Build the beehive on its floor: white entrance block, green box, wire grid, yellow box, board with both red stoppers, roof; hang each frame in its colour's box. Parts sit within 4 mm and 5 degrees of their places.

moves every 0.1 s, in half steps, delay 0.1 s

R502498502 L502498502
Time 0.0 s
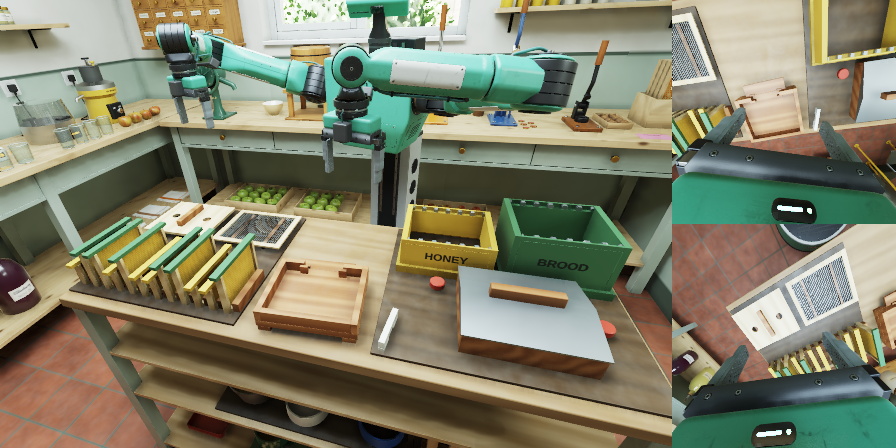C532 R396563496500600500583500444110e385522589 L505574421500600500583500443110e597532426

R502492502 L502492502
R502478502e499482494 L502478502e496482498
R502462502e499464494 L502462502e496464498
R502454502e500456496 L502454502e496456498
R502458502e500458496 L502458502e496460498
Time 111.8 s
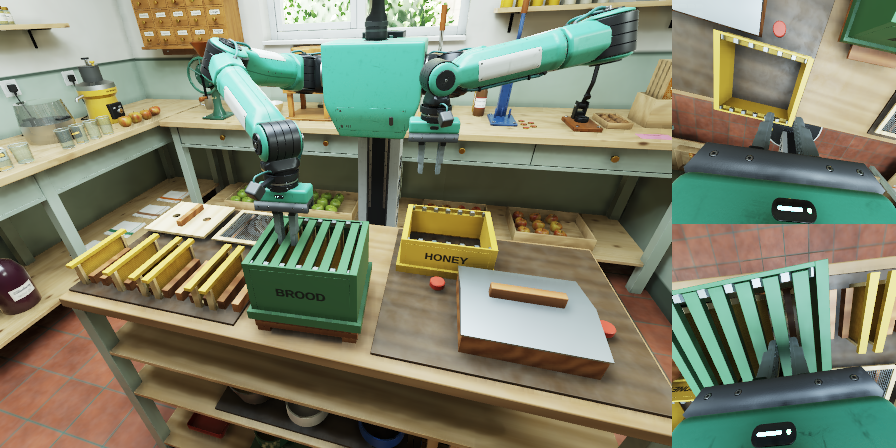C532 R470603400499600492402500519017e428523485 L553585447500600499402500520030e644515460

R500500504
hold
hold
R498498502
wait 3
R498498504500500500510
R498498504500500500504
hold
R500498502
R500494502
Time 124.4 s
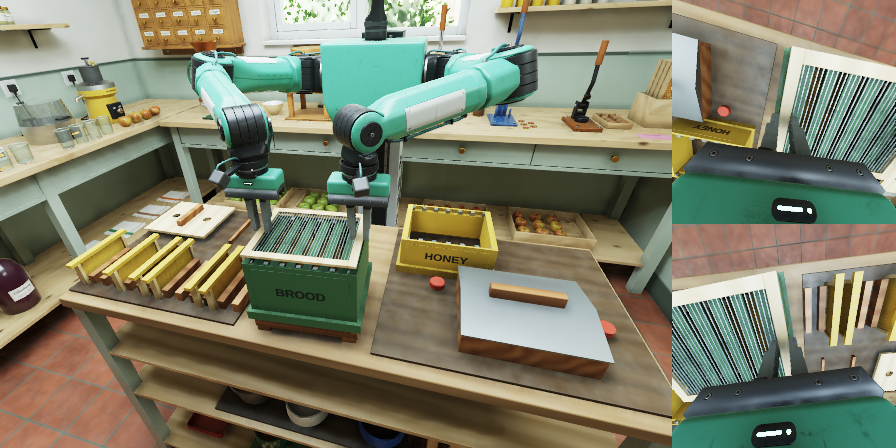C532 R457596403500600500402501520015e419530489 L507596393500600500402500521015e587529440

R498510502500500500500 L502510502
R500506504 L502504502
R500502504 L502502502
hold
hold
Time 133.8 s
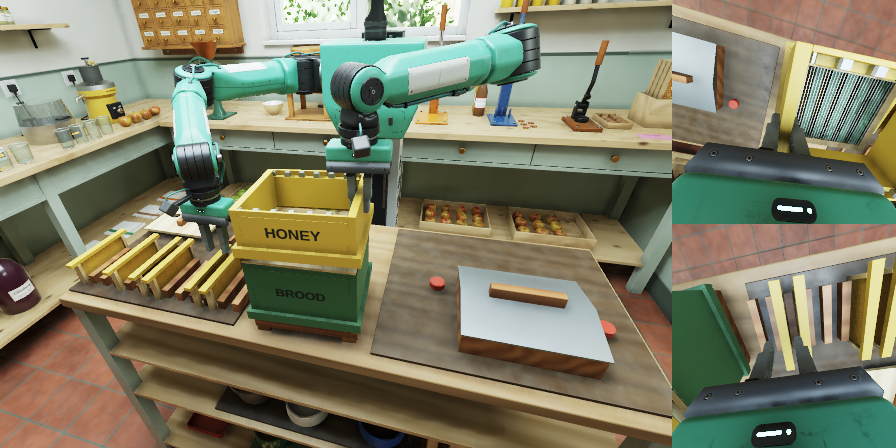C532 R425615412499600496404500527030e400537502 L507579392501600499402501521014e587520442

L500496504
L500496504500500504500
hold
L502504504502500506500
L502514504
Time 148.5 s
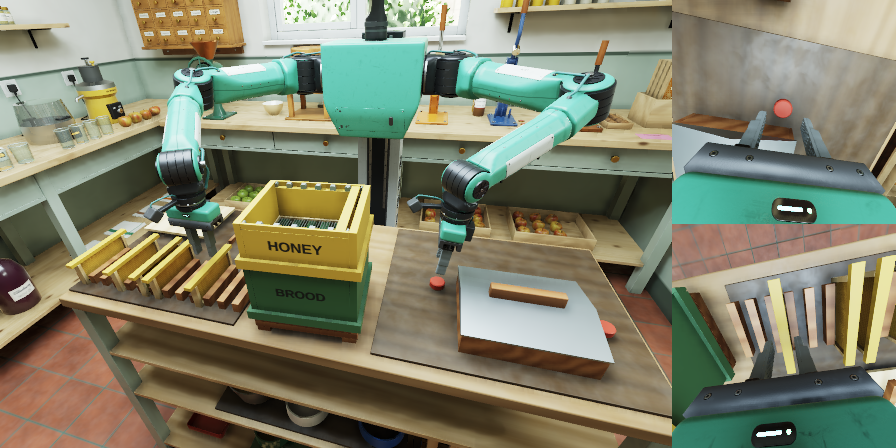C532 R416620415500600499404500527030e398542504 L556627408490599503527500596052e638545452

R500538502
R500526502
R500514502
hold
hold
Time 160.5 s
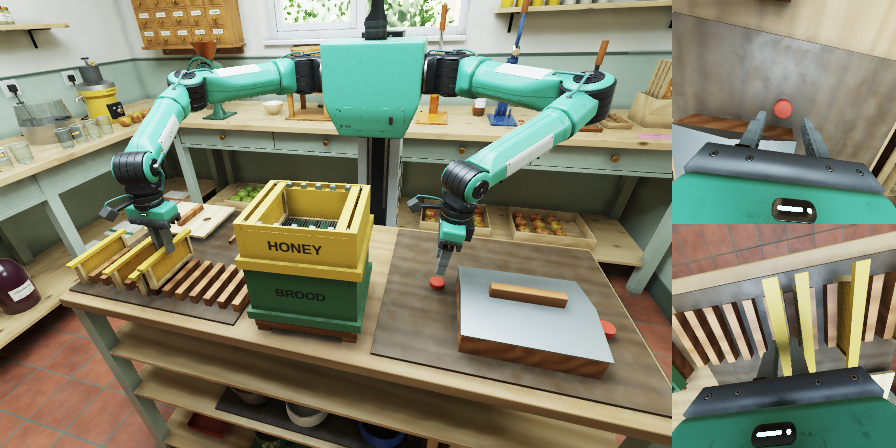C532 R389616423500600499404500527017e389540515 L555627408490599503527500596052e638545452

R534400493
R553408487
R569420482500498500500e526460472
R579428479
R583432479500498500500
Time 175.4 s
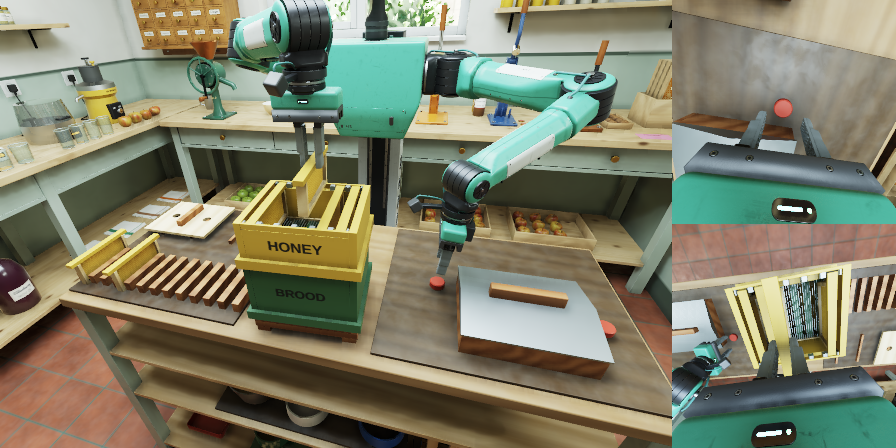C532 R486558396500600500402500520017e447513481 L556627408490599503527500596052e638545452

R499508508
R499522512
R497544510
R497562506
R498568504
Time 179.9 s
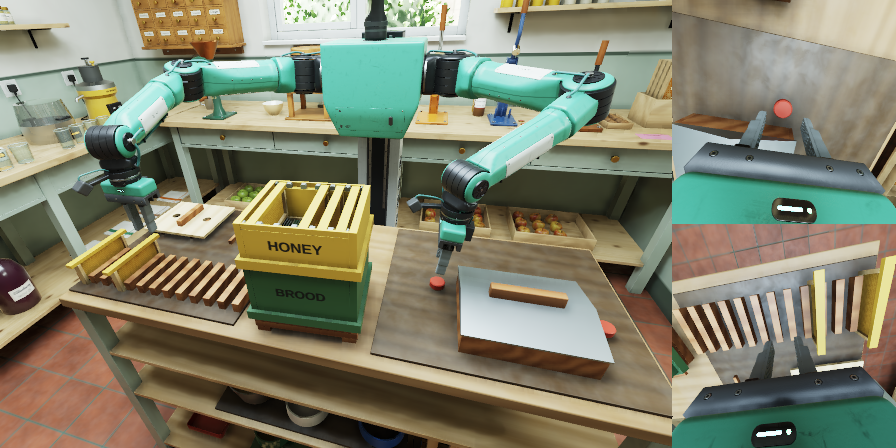C532 R373610427500600500403500526030e386537519 L556627408490599503527500596052e638545452

R424538522498502500500
R443528517
R467516511
R487506507500500502500
R496500504
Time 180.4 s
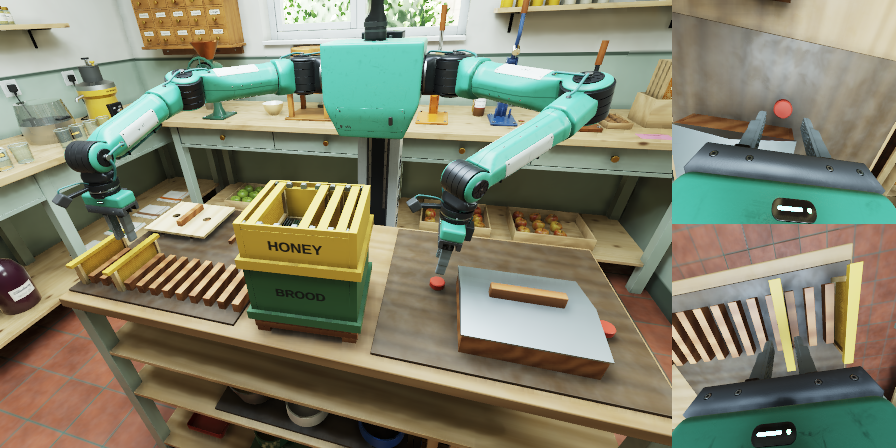C532 R360617431500600499404500527030e385542520 L555627408490599503527500596052e638545452

hold
hold
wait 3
R506496499
hold
hold
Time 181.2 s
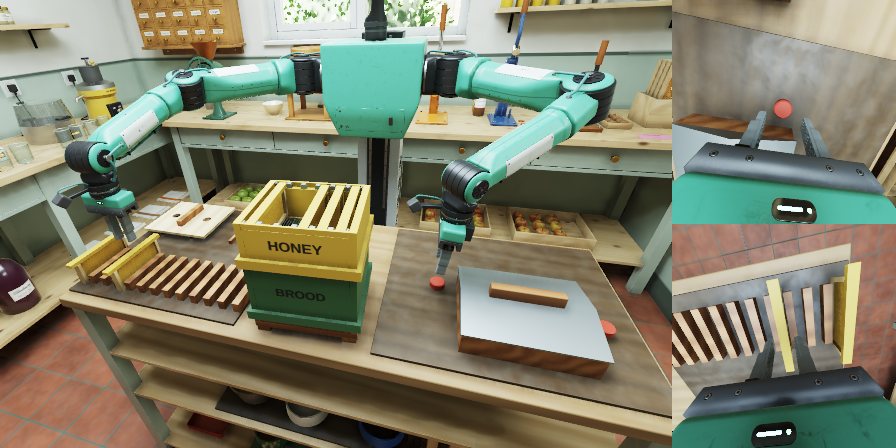C532 R360617431500600499404500527030e385542520 L555627408490599503527500596052e638545452

hold
R502512504
R502528502
R502540502
R504544502
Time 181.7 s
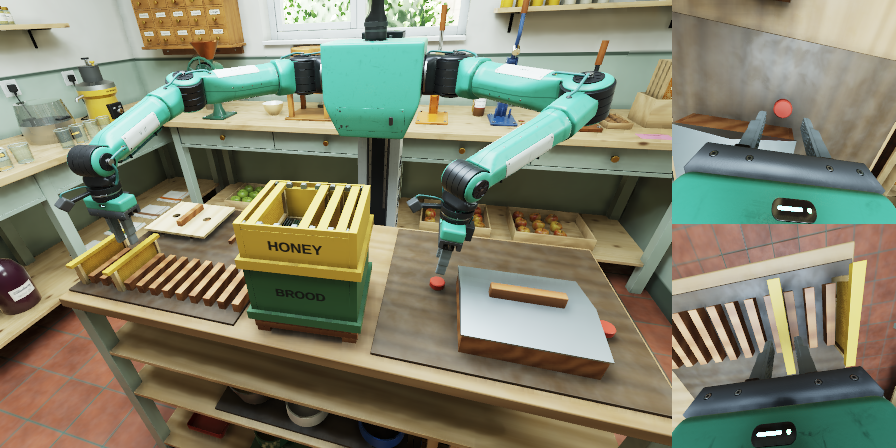C532 R360621431500600499404500527030e386545519 L556627408490599503527500596052e638545452

R504536502
R502526502
R500512504
hold
hold
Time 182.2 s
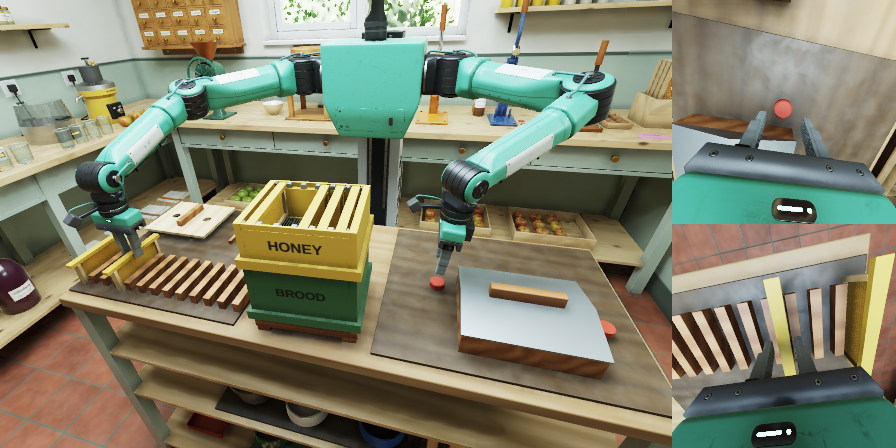C532 R360629431500600499404500527030e387549518 L555627408490599503527500596052e638545452

R502498502500500500470
hold
hold
hold
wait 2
R502482502
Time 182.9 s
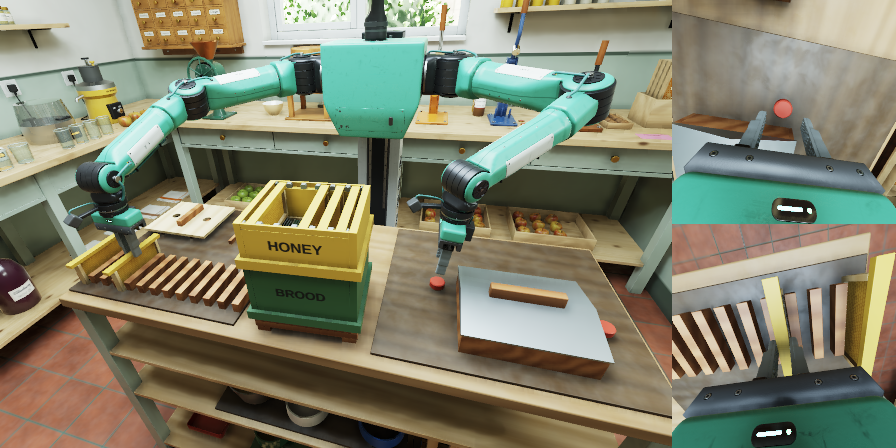C532 R360629431500600499404500527017e387549518 L555627408490599503527500596052e638545452

R502464502
R502434502
R504410502
R518400498
R536404495
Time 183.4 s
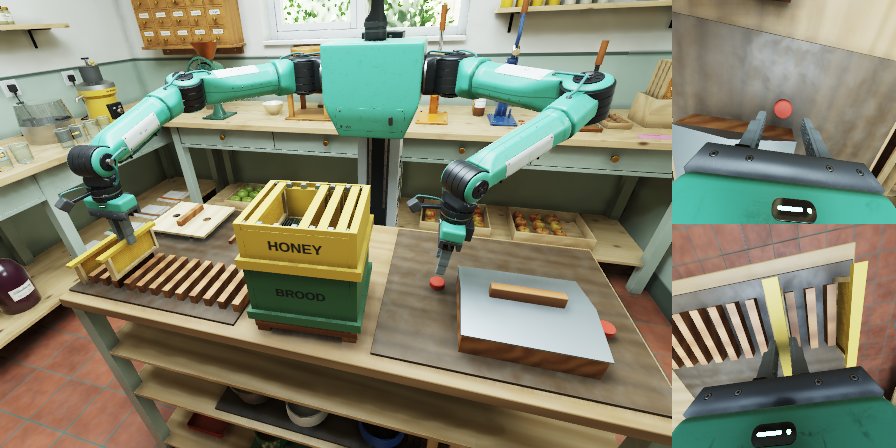C532 R361614430500600499404500527017e385540521 L555627408490599503527500596052e638545452

R555418487e509454491
R573432482500498500500e513460485
R584442477
R588448477
R591450478
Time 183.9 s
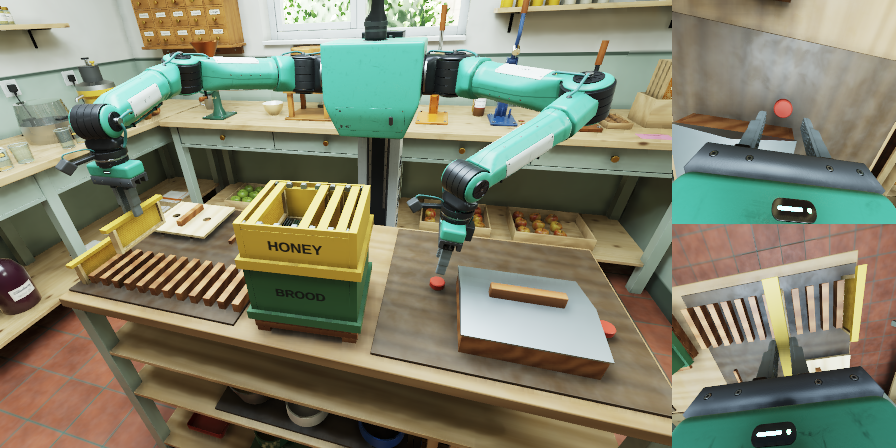C532 R379594425499600499403500526017e387529519 L556627408490599503527500596052e638545452

R591448478500498500500
R589450478
R588450477500498498500
R590452476
R588450477500498500500
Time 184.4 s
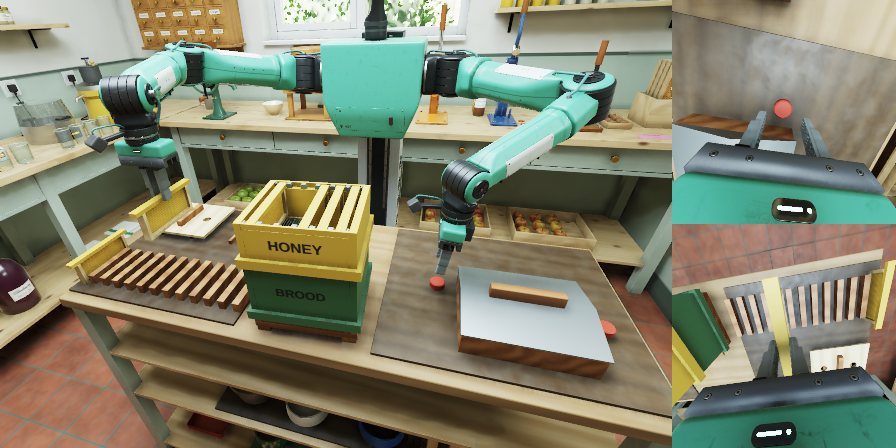C532 R403581418500600499403500525017e394523512 L556627408490599503527500596052e638545452

R588450477
R590450476500498500500e549474458
R589450478e551472460
R587452479500498500500e553476461
R588452477
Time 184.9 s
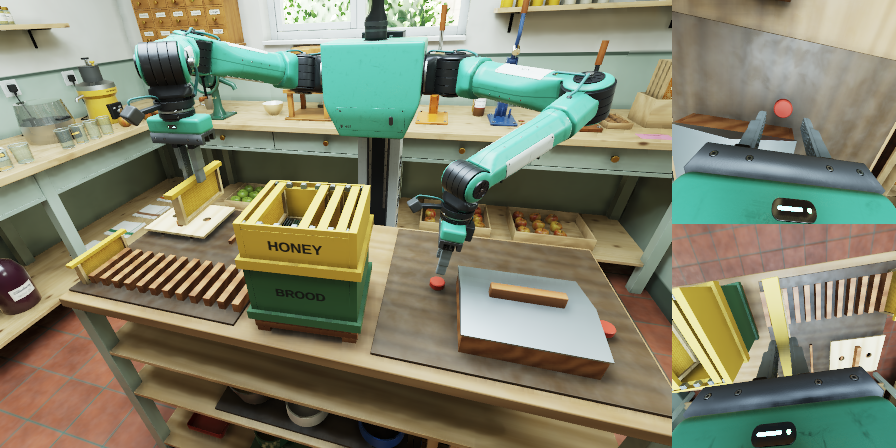C532 R428567411500600499403500523017e406515502 L556627408490599503527500596052e638545452

R590456476
R592464476500498500500
R594472476
R596482476498498500500
R596492476498498498500
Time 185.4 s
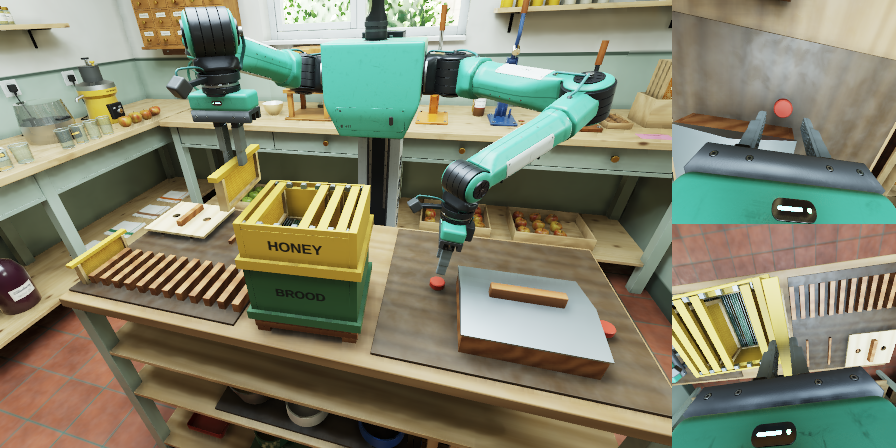C532 R454558404500600500402500522017e423511491 L556627408490599503527500596052e638545452

R594496476500498498500
R586498477500498500500
R565498484
R538498495
R514498501
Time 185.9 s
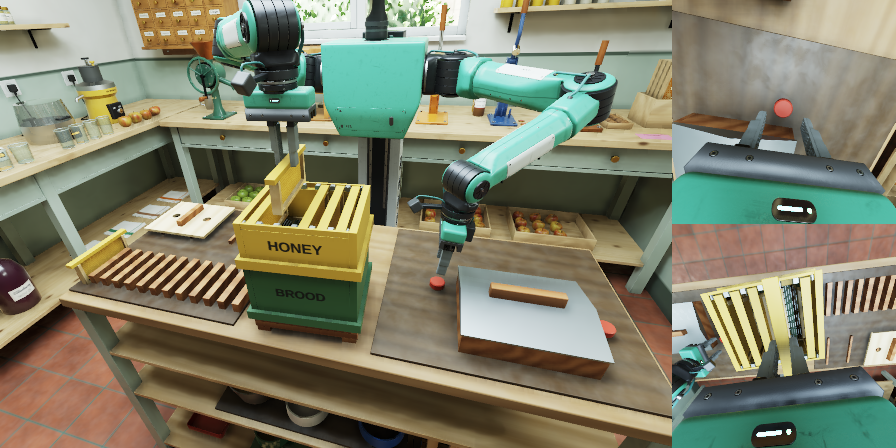C532 R477557397500600500402500520017e440512484 L556627408490599503527500596052e638545452

R502500502
R498498502
hold
hold
hold
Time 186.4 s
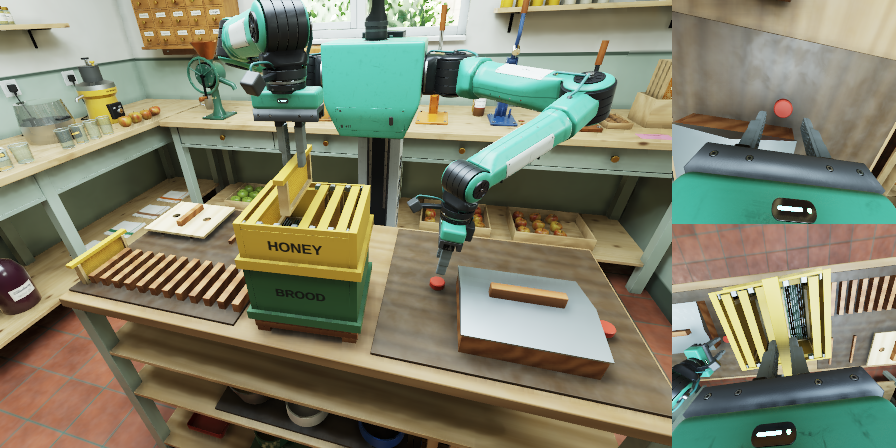C532 R478558397500600500402500520017e441512483 L556627408490599503527500596052e638545452

hold
hold
R496500504
R495500506
hold
hold
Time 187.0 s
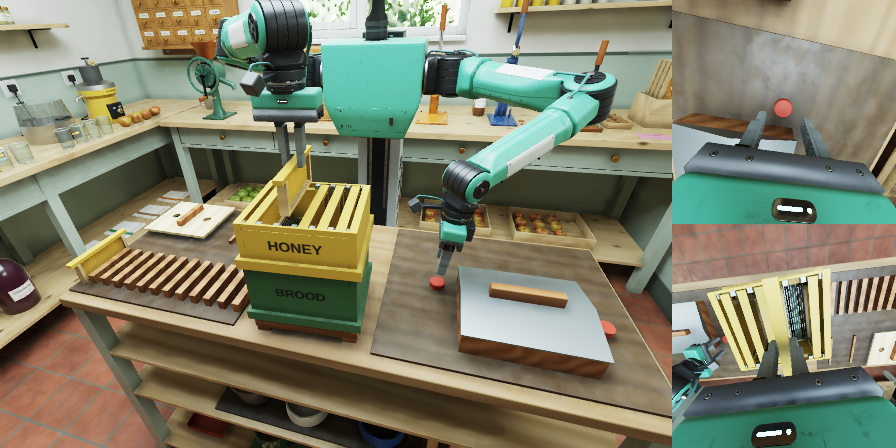C532 R478558397500600500402500520017e440512484 L556627408490599503527500596052e638545452

R498498504
hold
R498500504
R501514508496500500500
R501532512494500501500
R499558510
R498576504
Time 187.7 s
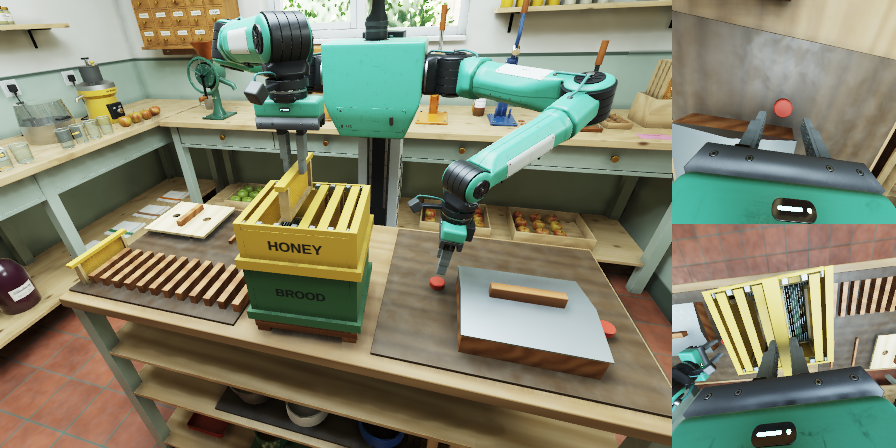C532 R478565399499600497402500520017e435514484 L556627408490599503527500596052e638545452

R500564502e499528492
R500540502
R498518504
R499506506
hold
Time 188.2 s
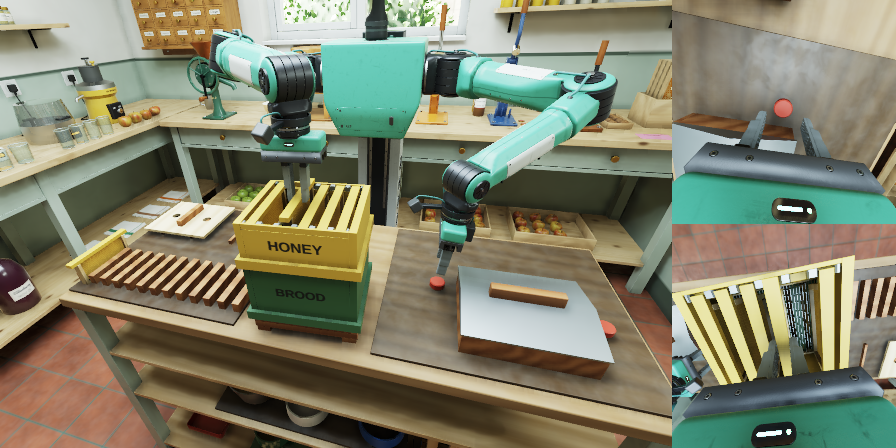C532 R478576399500600497402500520017e434519483 L556627408490599503527500596052e638545452

hold
R498498502
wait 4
R500496504
hold
hold
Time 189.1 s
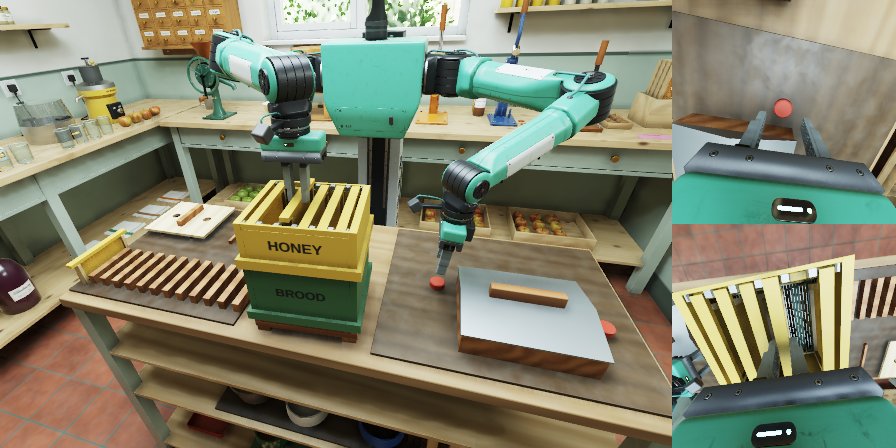C532 R478576399500600497402500520017e434518483 L556627408490599503527500596052e638545452

R498498502
hold
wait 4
R498506504
R498514504502500500500
R498516504
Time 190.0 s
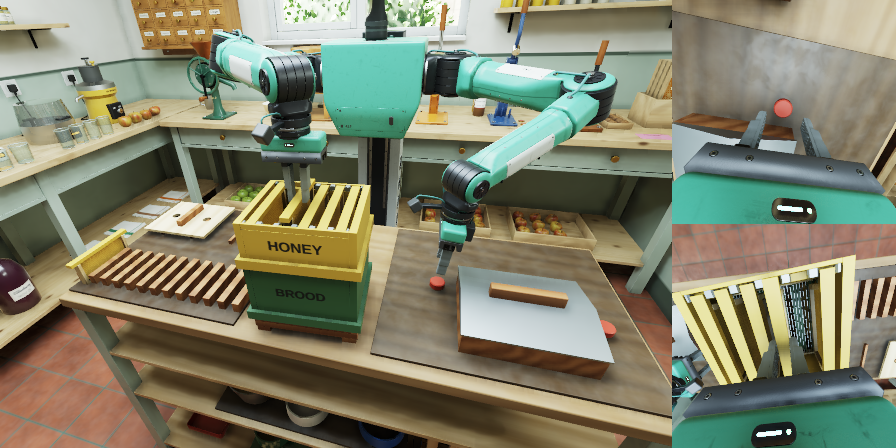C532 R478578399500600497402500520017e434520483 L556627408490599503527500596052e638545452

R498512502
R498508502
R498504504
hold
hold
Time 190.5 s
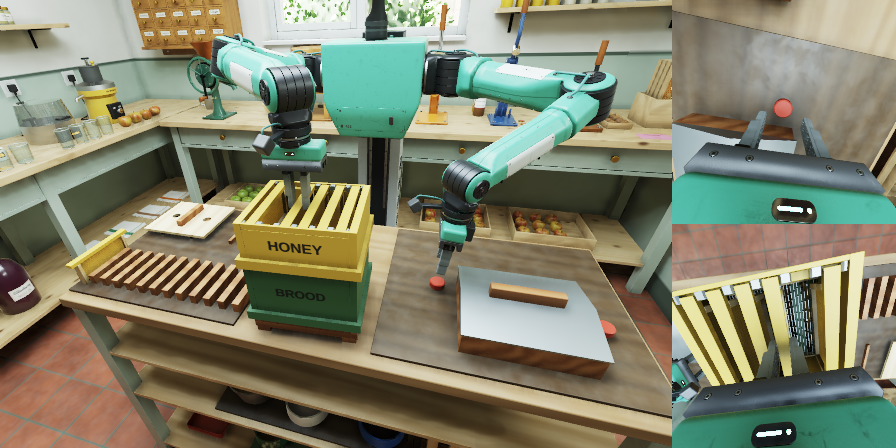C532 R478580398500600499402500520017e435521483 L556627408490599503527500596052e638545452

hold
R498500502498500500510
R498500502498500500505
R498500504
hold
R498488504
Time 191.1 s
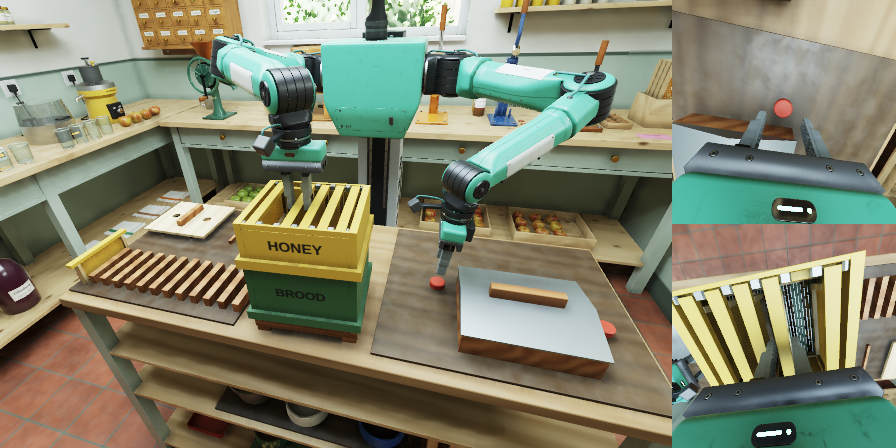C532 R478581399500600498402500520022e434521483 L556627408490599503527500596052e638545452

R498474502
R492452505
R483430509
R461436515500500500508
R434464522498500500500
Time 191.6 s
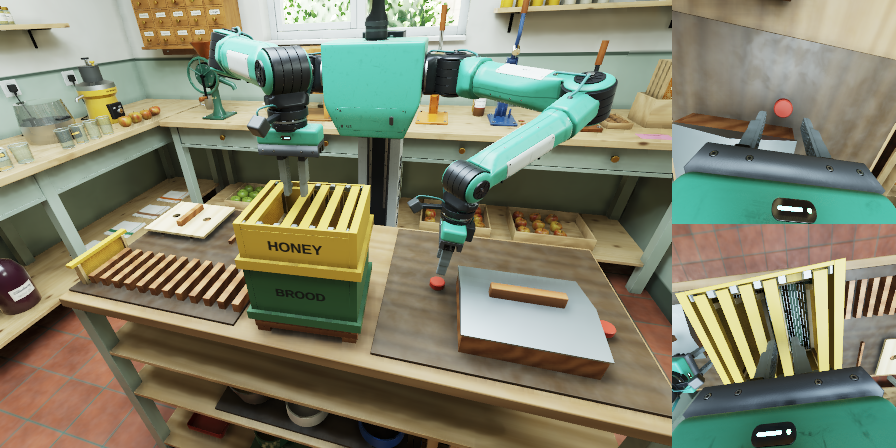C532 R476569399500600498402500520022e432515485 L556627408490599503527500596052e638545452

R412496527496502500500
R402518528496502500500
R400528530496502500500
R402530530496502502500
R404528530496500502500
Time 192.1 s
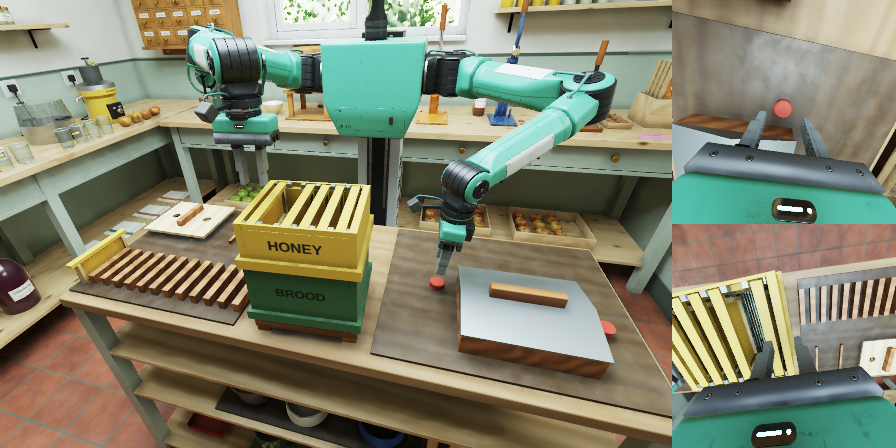C532 R451571406499600494402500522030e411516497 L556627408490599503527500596052e638545452

R404530530496500500500
R400532530496502500500e447514543
R400530530496502500500
R402526530496502500500
R404530530496502502500
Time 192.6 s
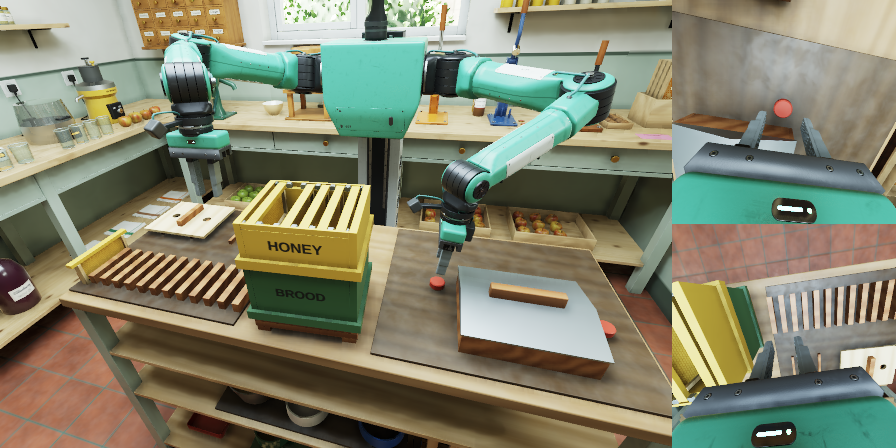C532 R423580414498600490403500523030e395520510 L556627408490599503527500596052e638545452

R404530528496502502500
R404528530496500502500
R402528530494500502500
R402530530494502501500
R404528528496502500500
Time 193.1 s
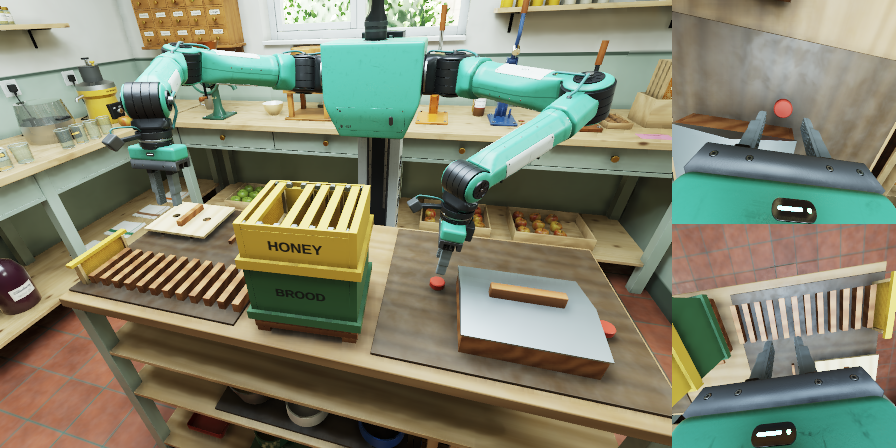C532 R396589421496599486403500524030e385527523 L556627408490599503527500596052e638545452

R404528528496502502500e480518530
R406528528496502502500e484516525
R404528530496502500500e486518525
R404528530494500501500
R404528530494502502500
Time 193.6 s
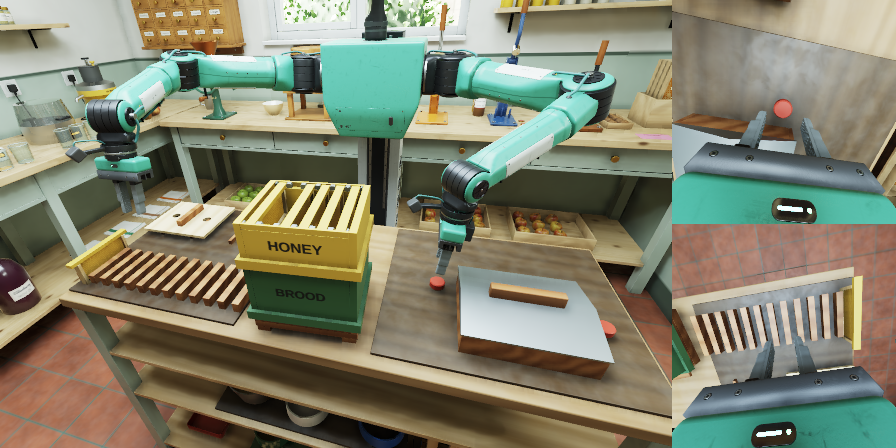C532 R369597429496598482403500525030e379532532 L556627408490599503527500596052e638545452

R404530530496502502500
R404528528496502502500
R406528528494502502500
R408526528
R424520522496500502500
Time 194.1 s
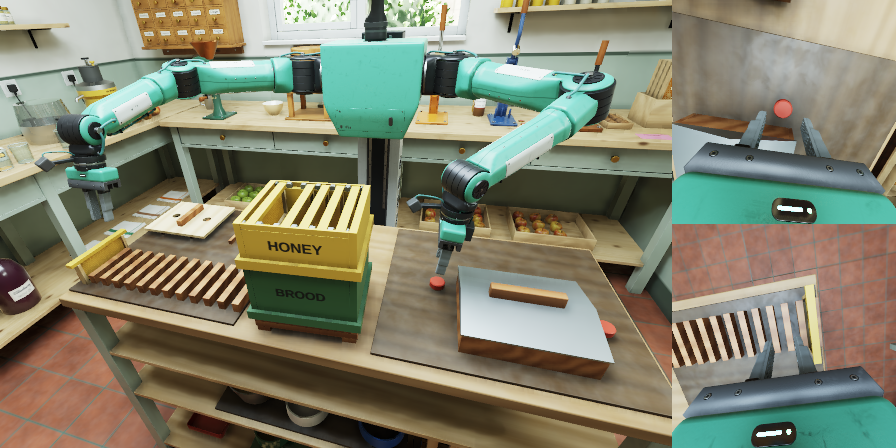C532 R342606436494597478404500527030e377539536 L555627408490599503527500596052e638545452

R451514514
R475506510
R490498505
hold
R502498502
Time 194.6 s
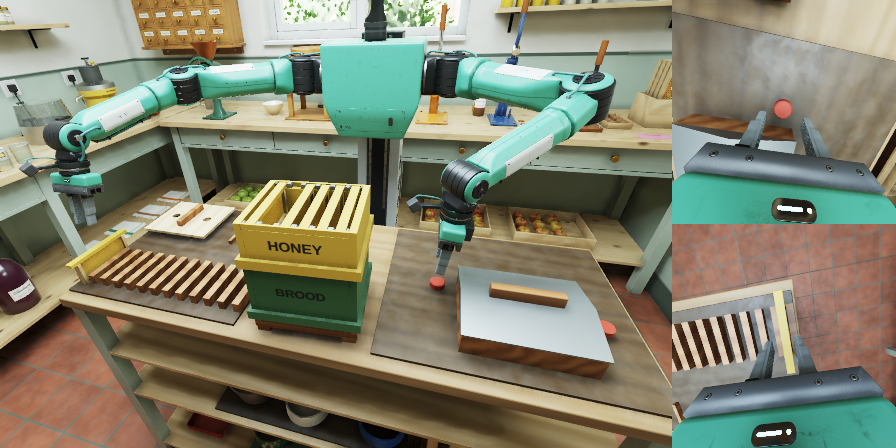C532 R331609439494597477404500526030e378541534 L555627408490599503527500596052e638545452

hold
hold
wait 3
R506496501
hold
R504496502
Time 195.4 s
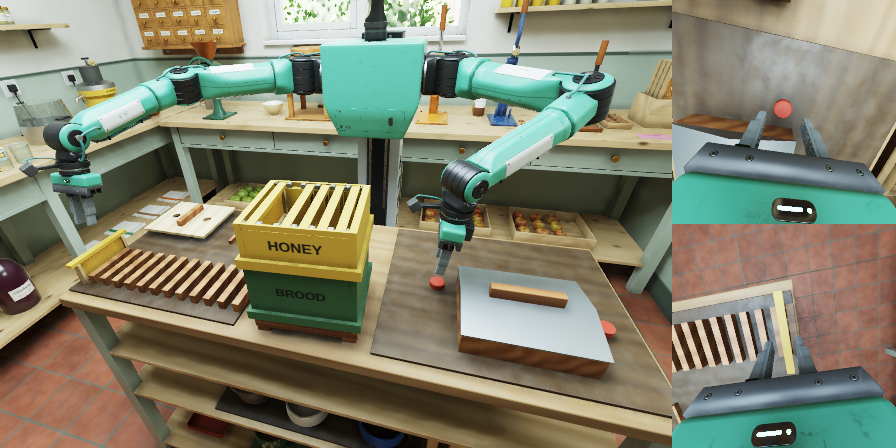C532 R332609439493597477404500527030e378541535 L555627408490599503527500596052e638545452

hold
hold
R502510502
R502528502
R502550504
R502562504498502500500
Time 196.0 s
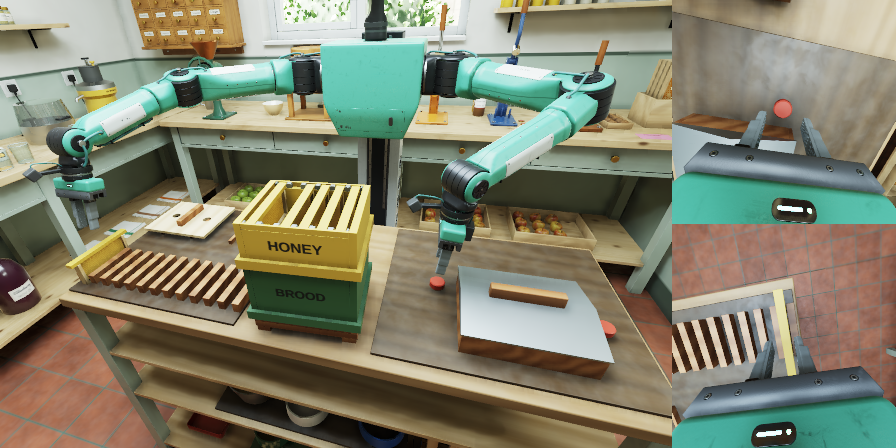C532 R332616439493597477404500527030e378544534 L555627408490599503527500596052e638545452

R502560502
R502548502
R502534502
R502524502
R502512504
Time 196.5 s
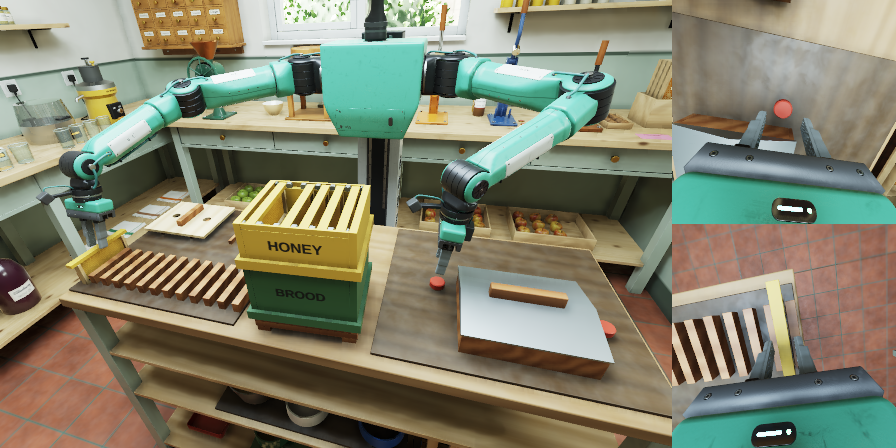C532 R332629439493597476404500527030e379551531 L555627408490599503527500596052e638545452

hold
hold
R502496502500500500470
hold
hold
hold
